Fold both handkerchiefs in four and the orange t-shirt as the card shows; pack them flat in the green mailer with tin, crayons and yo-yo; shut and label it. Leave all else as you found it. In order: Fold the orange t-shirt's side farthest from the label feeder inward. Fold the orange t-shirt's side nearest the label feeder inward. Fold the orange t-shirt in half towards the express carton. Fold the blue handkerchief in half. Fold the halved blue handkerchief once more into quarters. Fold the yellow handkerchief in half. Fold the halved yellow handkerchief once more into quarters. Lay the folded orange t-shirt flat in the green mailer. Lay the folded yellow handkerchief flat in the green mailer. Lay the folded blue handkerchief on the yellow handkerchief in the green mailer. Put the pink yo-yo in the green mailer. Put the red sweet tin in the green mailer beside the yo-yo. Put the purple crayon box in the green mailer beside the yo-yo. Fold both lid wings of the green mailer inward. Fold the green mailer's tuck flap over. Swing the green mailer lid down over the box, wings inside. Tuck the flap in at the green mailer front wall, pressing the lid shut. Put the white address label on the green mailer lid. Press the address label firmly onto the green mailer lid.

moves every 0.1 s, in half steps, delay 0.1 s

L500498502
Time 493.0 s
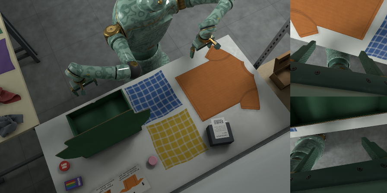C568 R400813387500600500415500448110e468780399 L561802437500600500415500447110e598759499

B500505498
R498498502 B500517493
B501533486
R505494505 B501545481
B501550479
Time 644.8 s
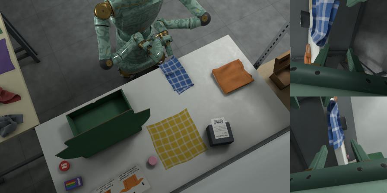C568 R501854456562502422501400498059e418843447 L523861469529539413483592536045e580831520

L500488498475506488507
L499484496474506489500
L498482498474504489507
L500478498474504489500e501510504
L500478500478506490500e503508508
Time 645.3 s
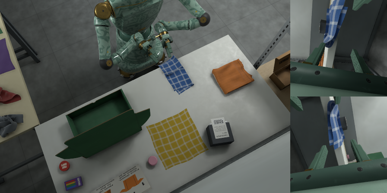C568 R502854457562502422501400498059e418843447 L523857468527513405495599512066e579832519

L500486500487504494500
hold
hold
hold
R508502497500500500506 L501498492
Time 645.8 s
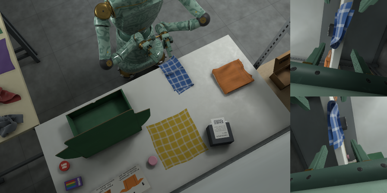C568 R502854457563502422501400498059e418843447 L523854468525502403499600501066e579833520

R515504493500500500510 L501494484500500500497
R517504491 L501494482
R516504489 L503496481
R514502485 L505496481
R513500483 L507498480
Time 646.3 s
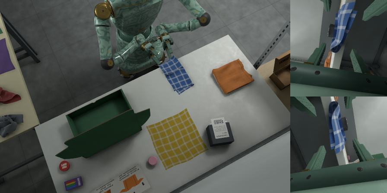C568 R505856454562502422501400498069e421842447 L524853463525501403499600501063e579830518

R511498484e508482490 L507498482
R511498484 L509498480
R511498482 L509500480
R511498482 L509500482
R506498489 L506498489
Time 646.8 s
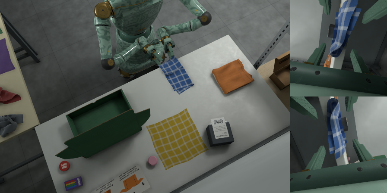C568 R509856449562502422501400498069e422839445 L526854457525502403499600501063e580826517

R501498496
hold
hold
R500498500500500500492 L500498500500498500493
R500498500500500500483 L500496500500498500485
R500498500 L498496500500500500500
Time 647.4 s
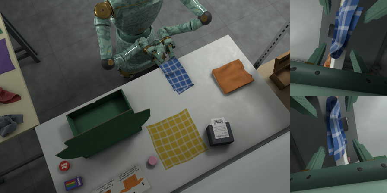C568 R509855447562502422501400498061e422838444 L527853456525502403499600502056e580825516

R500498500 Le499492494
hold
L500498500
hold
R500498502500500500492 L500498502500500500492
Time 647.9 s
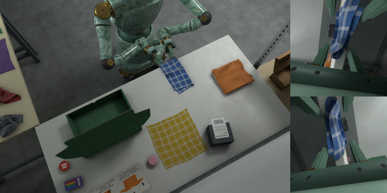C568 R509855447562502422501400498052e422837444 L526853456525502403499600502048e580824515

hold
R500498500 L500498500
hold
R500496500500500500492 L498498500500500500493
R498496502 L498496502
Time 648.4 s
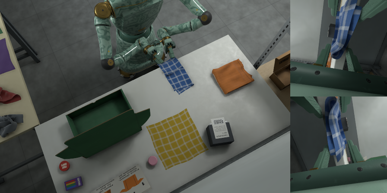C568 R510855447562502422501400498044e422837444 L527853456525502403499600502040e580824515

R498496502500500500492 L500496502500500500493
R498496502 L500498502
R498494502500500500492 L498498502500500500493
R499494504
hold
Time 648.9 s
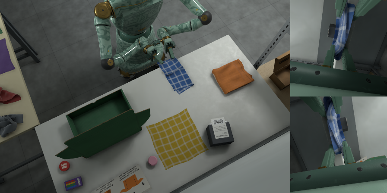C568 R509854447562502422501400498020e422837444 L526852456525502403499600502019e580824516

hold
R500498502498500500493 L500498500500500500493
hold
R498498500500500500497
R498498500
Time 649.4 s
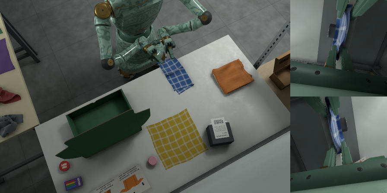C568 R509854448562502422501400499014e422837444 L526852456525502403499600502012e580824516

hold
hold
hold
R500498500500500500489 L500498500500500500494
L500498500500500500494
hold
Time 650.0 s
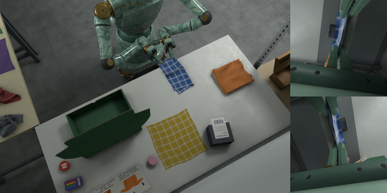C568 R509854448562502422501400498002e422837444 L526852456525502403499600502003e580824516

R498500502 L498500502
hold
hold
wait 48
R502482498504500501500 L500484498504500501500
R503468495507500505500 L501468496507500505500
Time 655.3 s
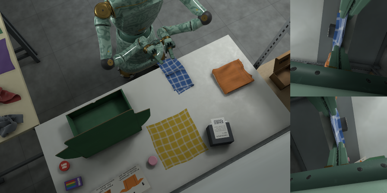C568 R509854448562502422501400498002e422837444 L526852456525502403499600502003e580824516

R503462495509500504500 L501462496509500504500
R503460495509500504500 L503462493509500504500
R503460493509500504500e502478489 L503462493509500504500e510464498
R505462493509500504500e504476489 L503462493509500506500e508462497
R504462491511500506500e504478491 L504460491511500506500e510460500
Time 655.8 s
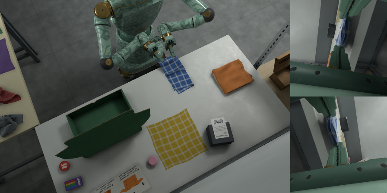C568 R510844446562511423505401490002e422833442 L527843454525511404495599510003e583816516

R504460489516500507500e502478491 L506460489513500506500e511458502
R506458487516502507500e504476491 L506460489514500508500e509454504
R506458489514500508500e507474493 L506458487514500508500e509452506
R508458486513500506500e506472491 L508458486514500508500e509450506
R507460484515500505500e508470490 L508458486514498508500
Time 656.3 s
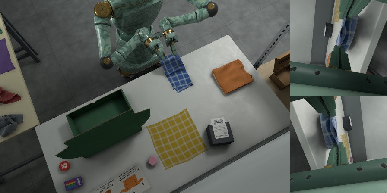C568 R512833443561525425512403478002e423826439 L529832451524525406489597522003e586804517

R507460484516500507500e508468490 L507458484516498507500
R506460487514500508500e509466492 L507460484516500507500
R506462487514500508500 L508462486514500508500
R508464486516500507500 L508462488514500508500
R506464489516500507500 L506464489514500510500
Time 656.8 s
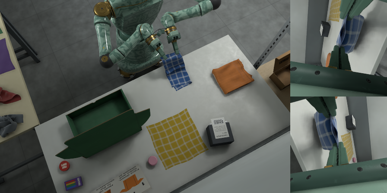C568 R514823439559539429518408465002e425817437 L531822447522539411482592536003e587791519

R504464489516500507500 L504466489514500510500
R506466489514500508500 L504466489516500507500
R506468489514500508500 L506466489516500507495
R504468491516500507500 L506468489514500508500
R504468491516500507500 L506468491514500508500
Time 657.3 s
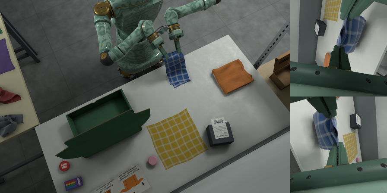C568 R516814435556553436524416452002e428808435 L532812443519553417475584549002e588783522

R504468491516500507500 L504470491516502507500
R504470491516500507500 L504470491516500507500
R504472491514500508500 L502470491514500508500
R504472491514500508500 L504470491514500508500
R504472491516500507500 L504472491514500508500
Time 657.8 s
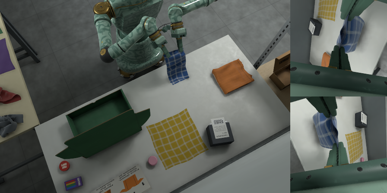C568 R517806432551566445530426440002e430799435 L534804440514565426470574560002e586777522

R504476491513500506500 L503476493514500508500
R501486496507500503500 L501484496
R500494500502500502500 L500494500502500502500
hold
hold
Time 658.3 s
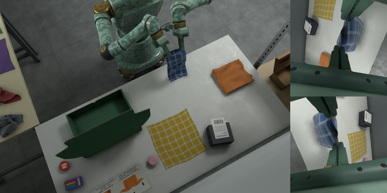C568 R518801430548573451534433434002e432793436 L535800439511573432467567566002e584774522

L500498500
hold
hold
hold
hold
R503488493507500503500 L503488493507500503500
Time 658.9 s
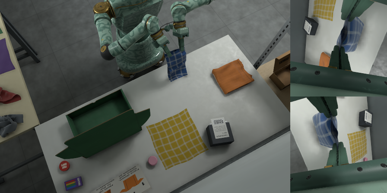C568 R518801430548573451534433434002e432793436 L535799439511573432466567566002e584774522

R507476484514500508500 L507478484516500507500
R509472480516500509500 L511474482518500509500
R509474482516500507500 L511474482516500507500
R509474482516500507500 L509472482514500508500
R509476482516500507500 L507474482514500508500
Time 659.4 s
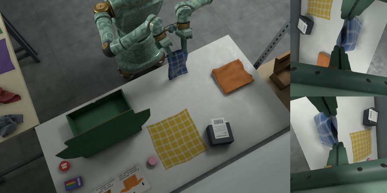C568 R521795426543582461538445426002e436788437 L537794434506582443463555575002e581771519

R504484491 L504484489
L502494498502500502500
R498498500500500500500
hold
hold
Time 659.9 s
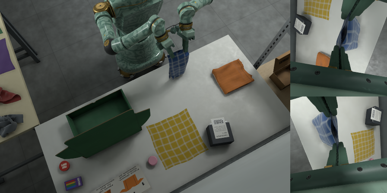C568 R522793424541585466539450423002e439784439 L538791432503585447461550577002e578769516

hold
hold
hold
hold
hold
